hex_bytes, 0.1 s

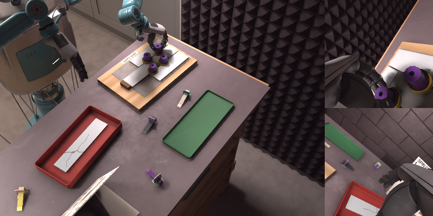R -333 881 871, 0 100 0, 69 0 -72, 96, tips 15 -12 123, 21 106 124, 4 106 125. L -55 1064 1172, 0 100 1, -88 0 -47, 21, tips 16 -28 124, 24 -64 125, 5 -64 125. Base. Camera 1130, -3 79 62, 100 3 0

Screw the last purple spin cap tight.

8008008008008008000008008008008008008008008008008018068008027FEA8CEF97F481A8008017F38007FF7F47FF800800800
